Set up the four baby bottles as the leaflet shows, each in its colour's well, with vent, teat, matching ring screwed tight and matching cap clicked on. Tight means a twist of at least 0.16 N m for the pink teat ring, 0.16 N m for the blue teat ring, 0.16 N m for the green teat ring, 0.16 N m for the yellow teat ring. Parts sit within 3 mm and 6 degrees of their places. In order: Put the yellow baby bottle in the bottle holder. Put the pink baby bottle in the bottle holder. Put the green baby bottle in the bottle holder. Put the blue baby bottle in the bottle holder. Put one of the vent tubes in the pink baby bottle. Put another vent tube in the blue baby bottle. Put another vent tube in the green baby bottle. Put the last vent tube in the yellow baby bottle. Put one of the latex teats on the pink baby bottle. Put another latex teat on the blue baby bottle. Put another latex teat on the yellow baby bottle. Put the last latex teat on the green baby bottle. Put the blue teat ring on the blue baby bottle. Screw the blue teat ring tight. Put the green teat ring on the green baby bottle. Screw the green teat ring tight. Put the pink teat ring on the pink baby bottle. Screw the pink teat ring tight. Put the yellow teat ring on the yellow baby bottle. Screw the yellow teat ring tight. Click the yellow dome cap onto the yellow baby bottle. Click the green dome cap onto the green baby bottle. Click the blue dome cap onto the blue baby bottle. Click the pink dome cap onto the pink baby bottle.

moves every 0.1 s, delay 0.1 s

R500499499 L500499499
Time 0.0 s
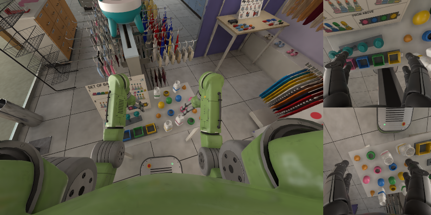C560 R552647327500600500400500492126t518426647i518574647m482574647r482426647e549613255 L451658336500600500600500508127t518574647i518426647m482426647r482574647e451613261

R496501499500495500500t500506500i500494500m500494500r500506500 L494499498500496500500
R491505500500486500500t500512500i500489500m500489500r500511500 L483500497500490500500
R483510500500474500500t500511500i500489500m500489500r500511500 L469500495500485500500
R476514500500463500500t500509499i500490499m500490499r500510499 L456499493500482500500
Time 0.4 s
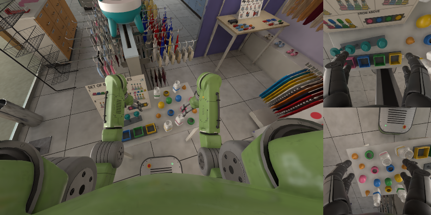C560 R548650328500600500404500471110t518437647i518563647m482563647r482437647e549614255 L444658336500600500598500521127t518574647i518426647m482426647r482574647e449613261

R470517499501455500500t500506500i500489500m500489500r500511500 L454499492500482500500
R467519497501451500500t500505500i500489500m500489500r500511500 L461500493500484500500
R467519496500449500500t500505500i500495500m500495500r500505500 L474500495500490501500
R467519495500448501500t500507500i500496500m500496500r500504500 L486499497500496501500
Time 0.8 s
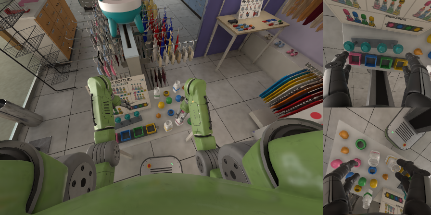C560 R534658327501600500447500415091t518444647i518552647m482552647r482448647e548616254 L428659333501600500591499542127t518574647i518426647m482426647r482574647e446614260

R468520493500450501500t500501500i500499500m500499500r500501500 L495499498500499501500
R468521492501453501500t500507500i500482499m500482499r500518499 L499499499
R470521491500460501500t500499500i500498500m500498500r500502500
R473521490500468501500t500502500i500497500m500497500r500503500
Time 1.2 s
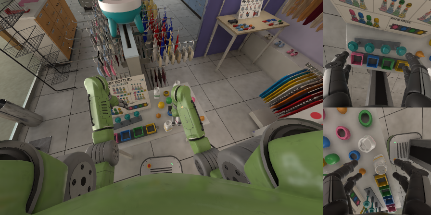C560 R520667324501600499514499401076t518450647i518542647m482542647r482458647e547619254 L426658333500600500590500543127t518574647i518426647m482426647r482574647e445613260

R479519491501475501500t500501500i500507500m500507500r500493500 L500500499
R485517493501480501500
R492512496500487501500
R498507498500494501500
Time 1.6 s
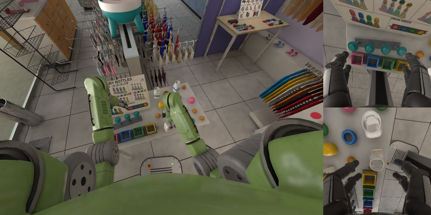C560 R513674322500600500543500410081t518451647i518548647m482548647r482452647e547621253 L426659333500600500590500543127t518574647i518426647m482426647r482574647e445614260

R500503499
hold
hold
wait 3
R501499498 L501499498
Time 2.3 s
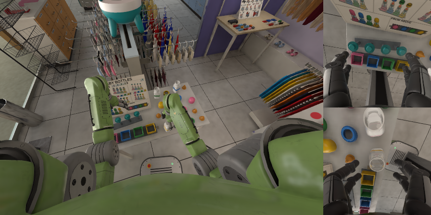C560 R513675322500600500544500410081t518451647i518548647m482548647r482452647e547622253 L426659333500600500590500543127t518574647i518426647m482426647r482574647e445614260

hold
hold
R501501499t500502500i500499500m500499500r500501500
R501507499t500506500i500495500m500495500r500505500
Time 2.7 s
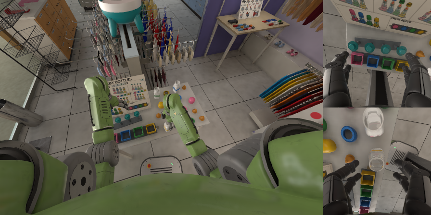C560 R513675321500600500544500410081t518451647i518548647m482548647r482452647e547622252 L426658333500600500590500543127t518574647i518426647m482426647r482574647e445614260

R500515499e500503500
R500524499i500495500m500495500r500505500e500504499
R501531499t500502500i500495500m500495500r500505500e500509499
R501529499t500504500i500495500m500495500r500505500
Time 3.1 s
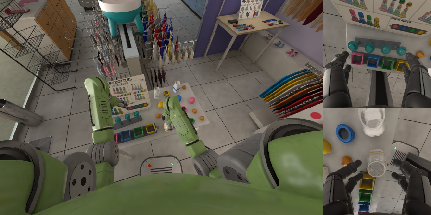C560 R513685321500600500544500410070t518457647i518543647m482543647r482457647e547624252 L426658333500600500590500543127t518574647i518426647m482426647r482574647e445613260

R501523499t500504500i500495500m500495500r500505500
R500517499501500500500t500505500i500495500m500495500r500505500
R500513499t500505500i500495500m500495500r500505500
R501507499t500505500i500495500m500495500r500505500
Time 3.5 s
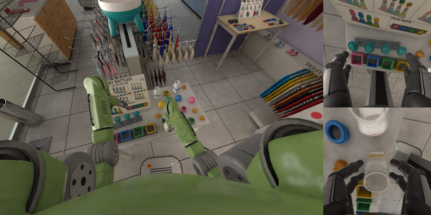C560 R513693321500600500544500410058t518463647i518537647m482537647r482463647e547626252 L426657333500600500590500543127t518574647i518426647m482426647r482574647e445613260

R501502499t500505500i500495500m500495500r500505500
Rt500505500i500495500m500495500r500505500
Rt500501500i500499500m500499500r500501500
Rt500505499i500492499m500492499r500508499
Rt500511497i500484496m500484496r500516496
R500498499t500515496i500478494m500478494r500522494
R500490499
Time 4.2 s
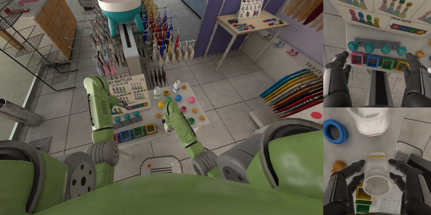C560 R514693321500600500544500410049t519467646i518533646m482532646r482467646e547627252 L426657333500600500590500543127t518574647i518426647m482426647r482574647e445613260

R497480499m500480495r500520495
R488470499500502499500i500480495
R476465498500504500500
R462471497500506500500
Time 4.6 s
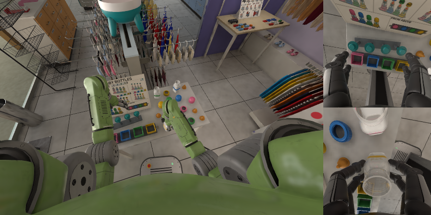C560 R510684321500600500542500409049t519468646i518532646m482532646r482468646e546623253 L426657333500600500590500543127t518574647i518426647m482426647r482574647e445613260

R451481497499508500500
R447490496499508500500
R451497496500507500500 L500499500
R462504496500505501500
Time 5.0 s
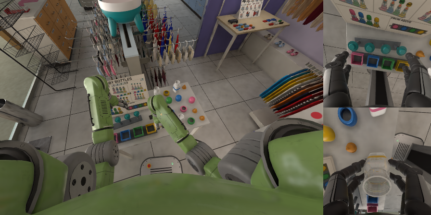C560 R489677320501600500533500405049t519468646i518532646m482532646r482468646e537622262 L426657333500600500590500543127t518574647i518426647m482426647r482574647e445613260

R473508497500504501500
R486509498
R496507499
hold
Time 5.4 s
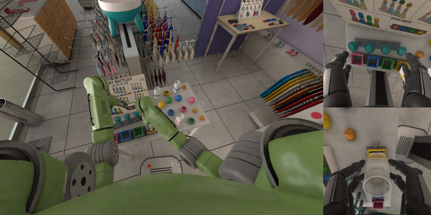C560 R479680319501600500528499404049t519468646i518532646m482532646r482468646e533624264 L426657333500600500590500543127t518574647i518426647m482426647r482574647e446613260

hold
hold
hold
R501503499
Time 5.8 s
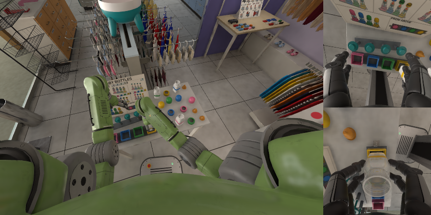C560 R479681319500600500528500404049t519468646i518532646m482532646r482468646e533624264 L426657333500600500590500543127t518574647i518426647m482426647r482574647e445613260

R501507499
R501511499500500501500
R501513500
R501516500
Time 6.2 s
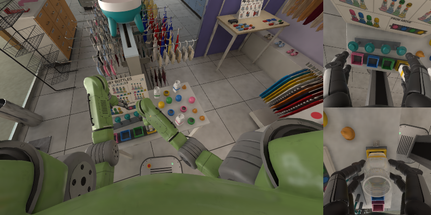C560 R480685319500600500528500404049t519468646i518532646m482532646r482468646e534626264 L426657333500600500590500543127t518574647i518426647m482426647r482574647e445613260

R501518500
R501516499
R501511499
hold
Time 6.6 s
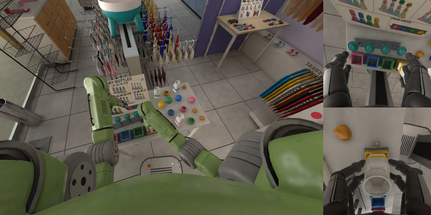C560 R480692319500600500528500404049t519468646i518532646m482532646r482468646e534628264 L426657333500600500590500543127t518574647i518426647m482426647r482574647e445613260

hold
R500501499
hold
Rt500510498i500484497m500485497r500515497
R501500499t500503499i500495499m500495499r500505499
Rt500499500i500501500m500501500r500499500
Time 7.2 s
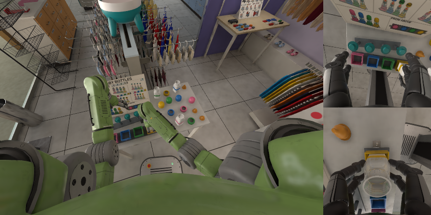C560 R480692319500600500528500404052t519466646i518534646m482534646r482466646e534628264 L426657333500600500590500543127t518574647i518426647m482426647r482574647e445613260

Rt500499500i500501500m500501500r500499500
Rt500499500i500502500m500502500r500499500
Rt500498500i500502500m500502500r500498500
Rt500495500i500505500m500505500r500495500
Rt500495500r500495500
hold
R500497499t500498500i500503500m500503500
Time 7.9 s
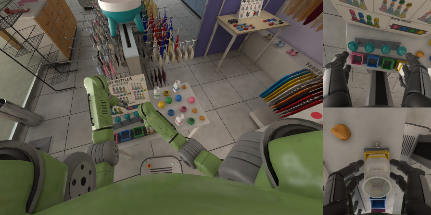C560 R480692319500600500528500404061t519461646i518538646m482538646r482461646e534628264 L426657333500600500590500543127t518574647i518426647m482426647r482574647e445613260

R500489499t500493500i500507500m500507500r500493500
R501479499t500491500i500510500m500510500r500490500
R502466499500499500500
R504456500500498499500
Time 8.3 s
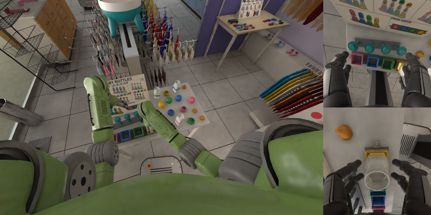C560 R480684319499600500529500404079t519452646i518547646m482547646r482453646e534625263 L426657333500600500590500543127t518574647i518426647m482426647r482574647e445613260

R509449502500496499500
R516448503499495500500e503473501 Le500501501
R527453506499494500500
R538462509500493499500
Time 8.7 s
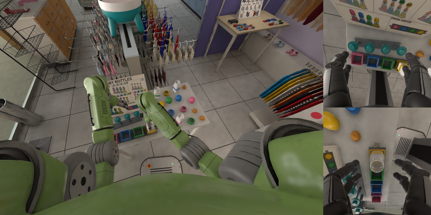C560 R485666320499600500534501406081t519451646i518549646m482549646r482451646e536617263 L426659333500600500590500543127t518574647i518426647m482426647r482574647e445615260

R548477511499493499500e514492496
R553488513499494499500e514500496
R556498514500494499500e514503495
R557504514500493499500e512505495 Le500496499
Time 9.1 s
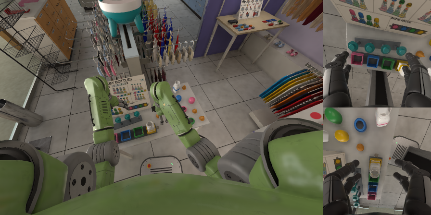C560 R505657326499600500543501410081t519451646i518549646m482549646r482451646e543615260 L426658333500600500590500543127t518574647i518426647m482426647r482574647e445614261

R556510514500493499500
R554515513500494498500
R547523511500496498500
R538529508500497499500
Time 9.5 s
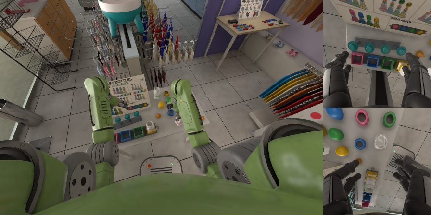C560 R530664332499600500551500414081t519451646i518549646m482549646r482451646e547618259 L426658333500600500590500543127t518574647i518426647m482426647r482574647e445614260

R525530505500497499500
R514527502501497499500
R506519501
R502510499
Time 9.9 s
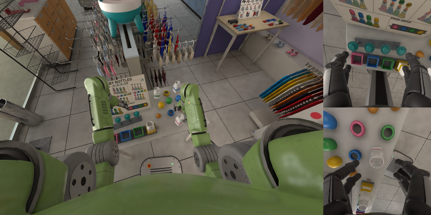C560 R537674334500600500555500416081t519451646i518549646m482549646r482451646e547623258 L426658333500600500590500543127t518574647i518426647m482426647r482574647e445614260

hold
hold
hold
R500507500t500507500i500494500m500494500r500506500
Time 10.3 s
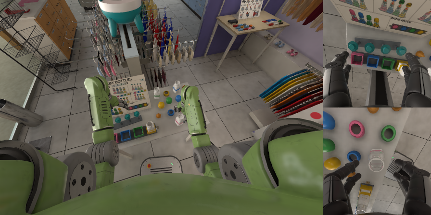C560 R537675334500600500555500416081t519451646i518549646m482549646r482451646e548623258 L426658333500600500590500543127t518574647i518426647m482426647r482574647e445613260

R500516499
R500525499r500506500
R499531499t500504500i500495500m500495500r500506500
R500530499t500504500i500495500m500495500r500505500
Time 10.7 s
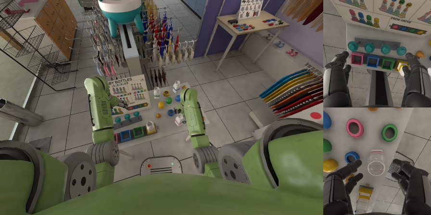C560 R537684334500600500555500416069t519458646i518544646m482543646r482457646e548627258 L426658333500600500590500543127t518574647i518426647m482426647r482574647e445613260

R500523499t500504500i500495500m500495500r500505500
R500517499t500505500i500495500m500495500r500505500
R500513499t500505500i500495500m500495500r500505500
R501507499t500504500i500495500m500495500r500505500
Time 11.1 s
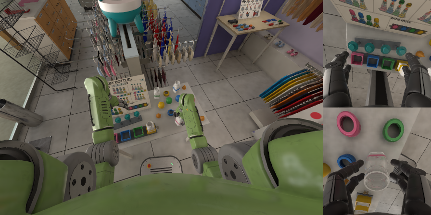C560 R537694334500600500555500416058t519464646i518538646m482538646r482463646e548630258 L426658333500600500590500543127t518574647i518426647m482426647r482574647e445613260

Rt500505500i500495500m500495500r500505500
R500499499t500504500i500495500m500495500r500505500
Rt500501500i500499500m500499500r500501500
Rt500505499i500491499m500491499r500509499
Rt500511497i500483496m500483496r500516496
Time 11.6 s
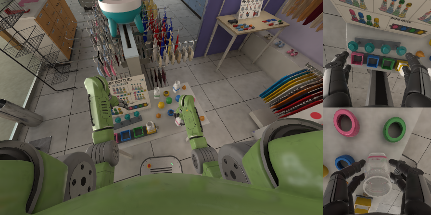C560 R537695334500600500555500416049t519468646i518533646m482533646r482467646e548630257 L426658333500600500590500543127t518574647i518426647m482426647r482574647e445613260

R500498499t500514497i500479495m500479495r500521495
R500489499
R499477499
R496463500
R491452501
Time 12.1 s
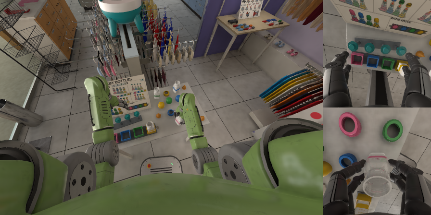C560 R536686334500600501555500416048t519468646i518533646m482533646r482468646e548627257 L426658333500600500590500543127t518574647i518426647m482426647r482574647e445613260

R481448503
R469450505499500500500
R456459508
R448470509
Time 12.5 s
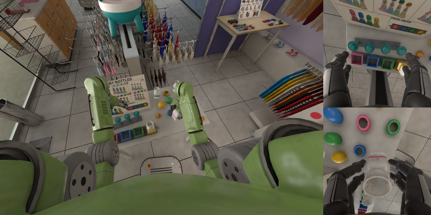C560 R523665337500600500555500416048t519468646i518533646m482533646r482468646e544620264 L426658333500600500590500543127t518574647i518426647m482426647r482574647e445614260

R445481509
R448490509
R457495507
R467498505
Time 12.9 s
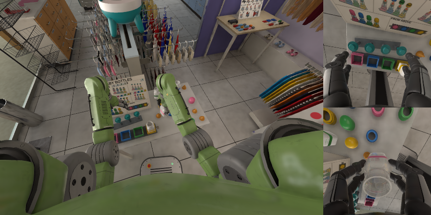C560 R502660340501600500555499416048t519468646i518533646m482533646r482468646e536616274 L426658333500600500590500543127t518574647i518426647m482426647r482574647e446613260

R480499502
R490499501
R497499500
hold
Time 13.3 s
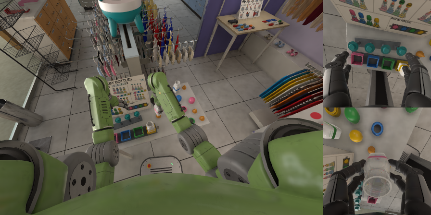C560 R496660341500600500555500416048t519468646i518533646m482533646r482468646e533616276 L426658333500600500590500543127t518574647i518426647m482426647r482574647e446613260

hold
B501499503
B502497511
B505495523
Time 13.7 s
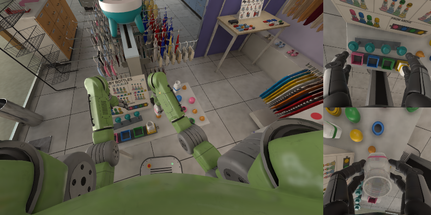C560 R496660341500600500555500416048t519468646i518533646m482533646r482468646e533616277 L426658333500600500590500543127t518574647i518426647m482426647r482574647e446613260

B507492536
B510489547
B512487557
B514486565
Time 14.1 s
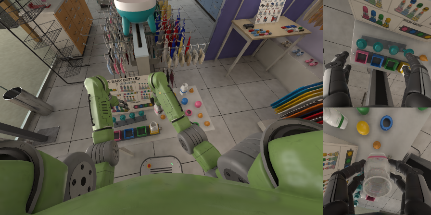C560 R496660342500600500555500416048t519468646i518533646m482533646r482468646e533616277 L426658333500600500590500543127t518574647i518426647m482426647r482574647e446614261

B515485571
B516483575
B516483578
B516483577
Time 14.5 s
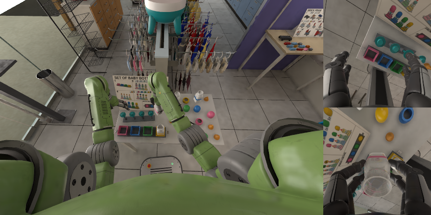C560 R496660341500600500555500416048t519468646i518533646m482533646r482468646e533616276 L426658333500600500590500543127t518574647i518426647m482426647r482574647e445613260

B516484575
B515484571
R500499499 B514486565
B512487556
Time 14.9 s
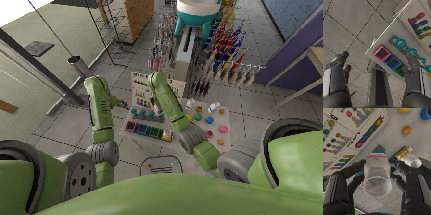C560 R496660341500600500555500416048t519468646i518533646m482533646r482468646e533616276 L426658333500600500590500543127t518574647i518426647m482426647r482574647e445613260

B510490546
B507492535
B505495524
B502497511
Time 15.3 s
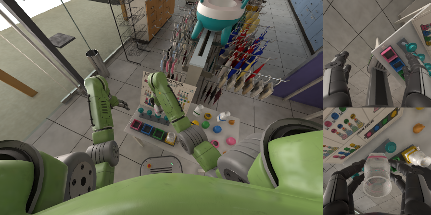C560 R496660341500600500555500416048t519468646i518533646m482533646r482468646e533616276 L426658332500600500590500543127t518574647i518426647m482426647r482574647e445613259

hold
hold
hold
hold
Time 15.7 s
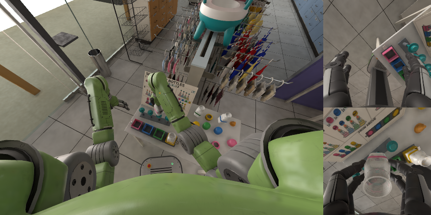C560 R496660341500600500555500416048t519468646i518533646m482533646r482468646e533616276 L426658333500600500590500543127t518574647i518426647m482426647r482574647e445613260

hold
R491500497500497500500 L492499495500496500500
R480500493500493500500 L481499490500492500500
R468500489500488500500 L467499484500486500500
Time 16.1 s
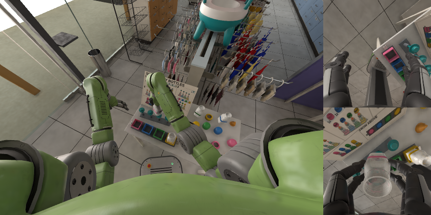C560 R491660340500600500559500419048t519468646i518533646m482533646r482468646e531616276 L422658331500600500588500548127t518574647i518426647m482426647r482574647e444614259

R458500486500485500500 L458500479500483500500
R450502484501483501500 L454500477500484500500
R447505484501482501500 L455500479500487501500
R448511484500482501500 L462499482500489501500
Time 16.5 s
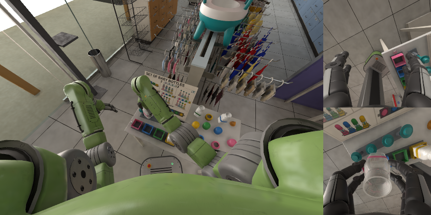C560 R468662334501600500579500439048t519468646i518533646m482533646r482468646e522615278 L401659321501600500573499569127t518574647i518426647m482426647r482574647e441614257

R451518484500483501500 L472499486500492501500
R460527487500486501500 L483499491500496501500
R471533490500489501500 L492498495
R484533494501492502500
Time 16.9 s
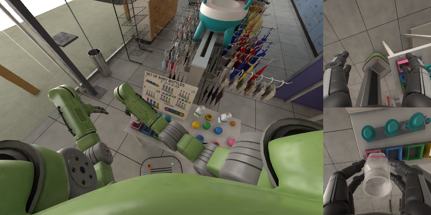C560 R454673329501600499589498454048t519468646i518533646m482533646r482468646e512616280 L395658318500600501569499573127t518574647i518426647m482426647r482574647e439614257

R493528496501493502500 L501499499
R499518498
R501509499
R501503500
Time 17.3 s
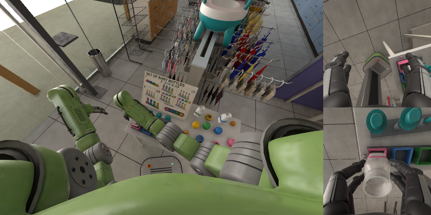C560 R451682328500600500591500460048t519468646i518533646m482533646r482468646e511619279 L394658318500600500569500572127t518574647i518426647m482426647r482574647e439614257

hold
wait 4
L502499499
hold
L502498499
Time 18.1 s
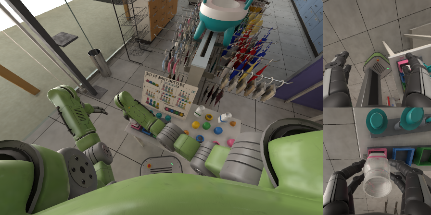C560 R451682328500600500591500459048t519468646i518533646m482533646r482468646e511619279 L395659318500600500569500572127t518574647i518426647m482426647r482574647e439614257

hold
hold
hold
R502503499
R502507499
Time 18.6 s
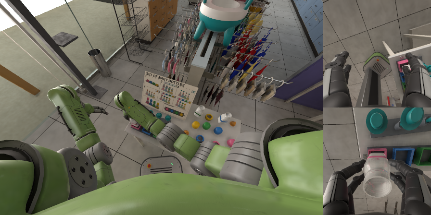C560 R451682328500600500591500459048t519468646i518533646m482533646r482468646e511619279 L395658318500600500569500572127t518574647i518426647m482426647r482574647e439614257

R502510499
R501513499
R501517499
R501518499
